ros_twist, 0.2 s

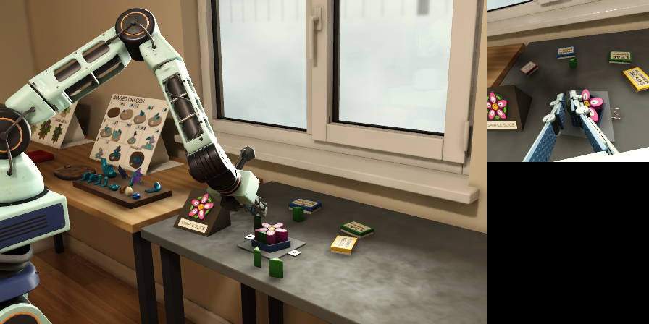R 484 -318 896, 75 20 -64, 27 -96 1, 12. Base. Camera -397 -1093 1343, 71 66 -27, 67 -74 -4

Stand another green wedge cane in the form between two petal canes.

twist: {linear: {x: 0.006, y: -0.018, z: -0.043}, angular: {x: 0.00, y: 0.00, z: 0.00}}
gripper: {position: 0.000}
cmd_vel: {linear: {x: 0.000, y: 0.000}, angular: {z: 0.00}}
